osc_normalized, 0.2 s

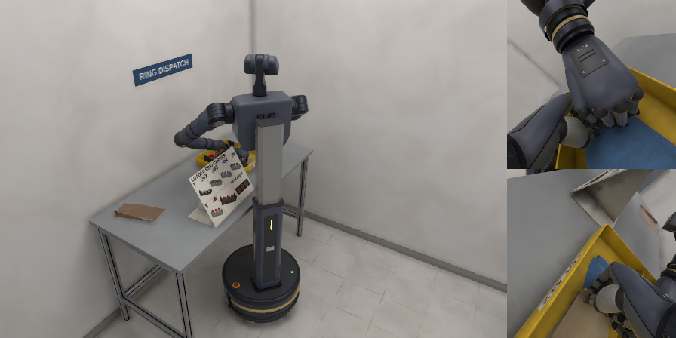R 411 -15 32, 26 -10 -96, -62 74 -24, 0, tips 16 41 125, 16 56 126, 1 50 127, -12 47 122, -28 49 110. L 465 31 33, 12 -21 -97, -63 74 -24, 0, tips 16 -38 124, 22 -52 126, 3 -52 125, -13 -46 122, -28 -49 109. Base. Camera -1640 539 1246, 82 -24 -51, -29 -96 0

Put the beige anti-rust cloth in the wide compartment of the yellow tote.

[0.000, 0.000, 0.000, 0.000, 0.000, 0.000, 1.00, -0.008, -0.075, 0.041, 0.000, 0.037, 0.016, -0.003, 0.040, 0.011, -0.007, 0.027, 0.001, -0.007, 0.031, 0.000, 0.000, 0.000, 0.000, 0.000, 0.000, 0.000, 1.00, -0.012, 0.067, 0.043, 0.007, -0.053, 0.029, -0.004, -0.037, 0.008, 0.000, -0.038, 0.000, -0.008, -0.026, 0.006, 0.000, 0.000, 0.000]
